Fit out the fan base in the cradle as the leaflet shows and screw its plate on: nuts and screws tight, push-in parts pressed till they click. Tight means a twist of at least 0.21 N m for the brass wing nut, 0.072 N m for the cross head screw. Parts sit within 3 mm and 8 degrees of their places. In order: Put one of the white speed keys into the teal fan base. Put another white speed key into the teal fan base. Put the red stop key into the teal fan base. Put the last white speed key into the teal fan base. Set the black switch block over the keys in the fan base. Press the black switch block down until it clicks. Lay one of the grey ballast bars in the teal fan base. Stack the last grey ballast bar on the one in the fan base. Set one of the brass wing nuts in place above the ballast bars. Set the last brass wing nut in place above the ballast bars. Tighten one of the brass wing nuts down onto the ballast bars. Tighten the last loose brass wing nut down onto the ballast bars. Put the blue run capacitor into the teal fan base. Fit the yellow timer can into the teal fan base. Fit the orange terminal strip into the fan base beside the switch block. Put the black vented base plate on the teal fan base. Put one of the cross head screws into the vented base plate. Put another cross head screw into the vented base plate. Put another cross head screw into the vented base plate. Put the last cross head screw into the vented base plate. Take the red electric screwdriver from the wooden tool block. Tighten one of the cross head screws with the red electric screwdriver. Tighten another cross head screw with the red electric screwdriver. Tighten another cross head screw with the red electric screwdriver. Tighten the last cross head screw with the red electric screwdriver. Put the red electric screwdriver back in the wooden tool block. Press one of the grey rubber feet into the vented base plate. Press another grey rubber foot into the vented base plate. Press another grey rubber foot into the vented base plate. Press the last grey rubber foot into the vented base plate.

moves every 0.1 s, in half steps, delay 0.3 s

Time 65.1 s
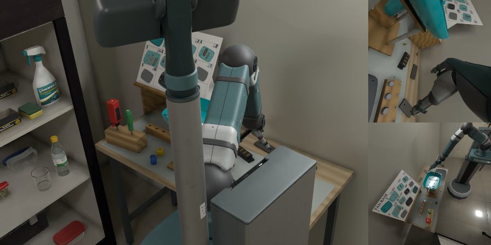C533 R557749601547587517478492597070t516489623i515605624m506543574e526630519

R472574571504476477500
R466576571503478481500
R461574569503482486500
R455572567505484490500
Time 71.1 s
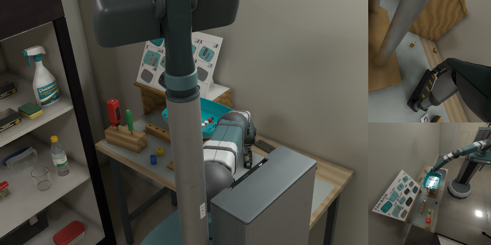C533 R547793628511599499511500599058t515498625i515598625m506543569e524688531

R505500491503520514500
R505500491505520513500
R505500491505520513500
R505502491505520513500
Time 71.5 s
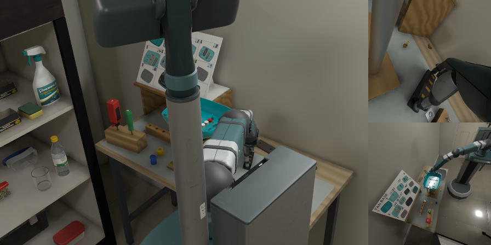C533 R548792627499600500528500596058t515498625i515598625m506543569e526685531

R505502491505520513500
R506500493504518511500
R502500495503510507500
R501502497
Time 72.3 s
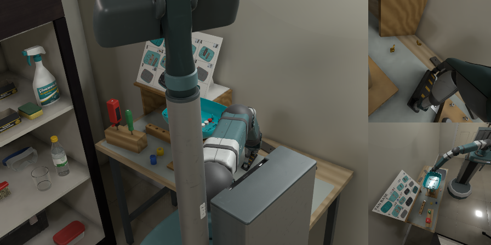C533 R549792624486599508548500588058t515498625i515598625m506543569e527682531

hold
Rt501507500i500493501m500501499
Rt501514501i500487502
Rt501521501i500480502m500500497
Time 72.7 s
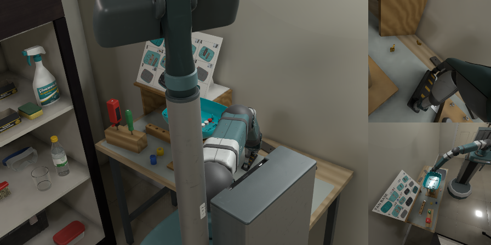C533 R549792624486599508548500588058t515498625i515598625m506543569e527682530

Rt501521501i501479502m500500497
hold
Rm500500497
R499496498m500501498
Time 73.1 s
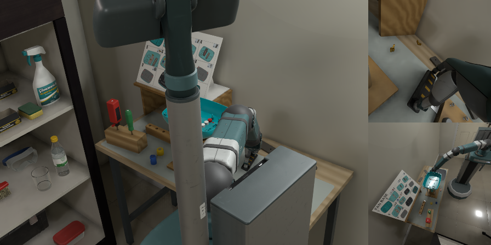C533 R549792624486599508548500588056t516499625i515597625m506544567e527682530

R506474487500502500500
R513450473500504500500
R523434454502506499500
R531430436502508499500
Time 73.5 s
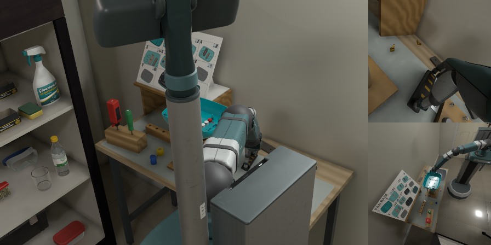C533 R549792624486599508548500588056t516499625i515596626m506544564e527681530

R532426429500510500500m500500499
R532424427500510500500
R532420427500510500500
R530418428498510501500
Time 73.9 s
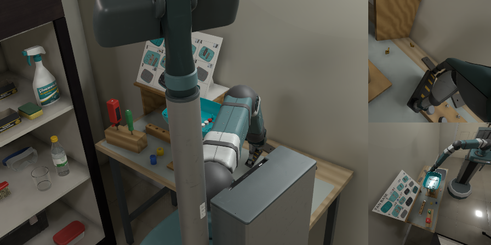C533 R554780615487599510551498586057t516499625i515596626m506545564e530662529

R524416430498508501500
R521414432498508501500
R513410435498506501500
R510408438498506501500
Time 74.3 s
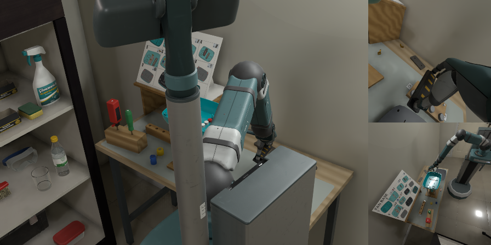C533 R560763600488599512557498582057t516499625i515596626m506545563e533641521

R504408438496506501500
R500408435496506501500
R497410432498506501500
R495416427500506500500
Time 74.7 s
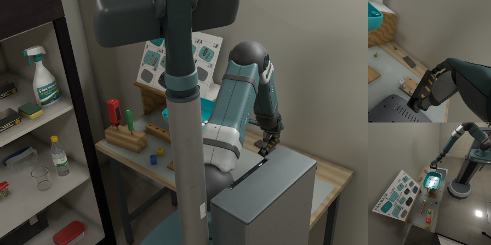C533 R563745586488599512562498579057t516499625i515596626m506545563e532622510

R492424419500506500500
R490432414500506500500
R487442406500508500500
R485454403498508501500
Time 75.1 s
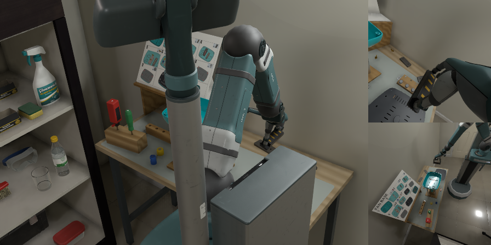C533 R562726571489599512565498576057t516499625i515596626m506545563e527605494

R486470409496508501500
R491486422494508502500
R497494454
R500498485
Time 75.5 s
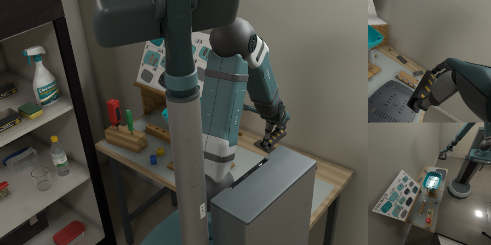C533 R559714552490599513569497572057t516499625i515596626m506545563e519594475

hold
R502500499
hold
B507500500
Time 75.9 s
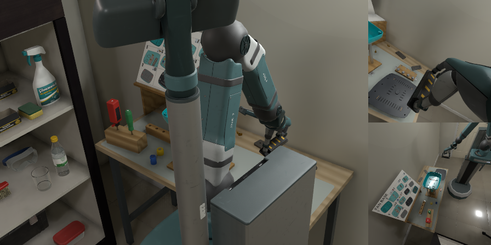C533 R558712541489599512572499570057t516499625i515596626m506545563e515591467

B519500500
B533500500
B544500500
B553500500
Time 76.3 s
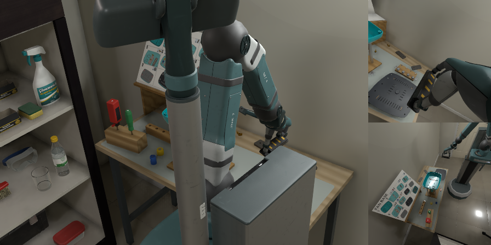C533 R558712541489599512572500570057t516499625i515596626m506545563e514591468

B560500500
B563500500
B563500500
B561500500
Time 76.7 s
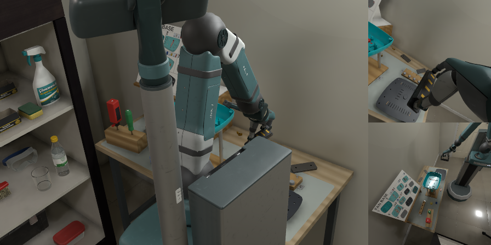C533 R545712554489599512572500570057t516499625i515596626m506545563e502591480

B554500500
B545500500
B533500500
B521500500
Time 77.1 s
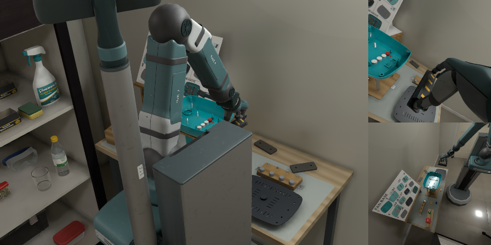C533 R526712573489599511572500570057t516499625i515596626m506545563e483591499

B510500499
B510500493
B520500484
B534499474
